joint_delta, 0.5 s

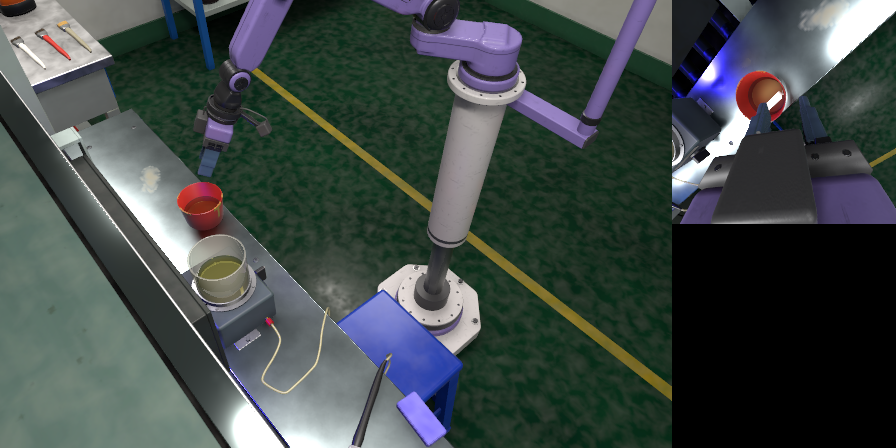R joints 55 -36 53 94 -11 8 26, 556 -272 116, 39 -16 -91, -54 -84 -9, 43. Camera 884 541 893, -42 -49 -76, -76 64 0

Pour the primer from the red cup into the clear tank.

R470536606412490481506500
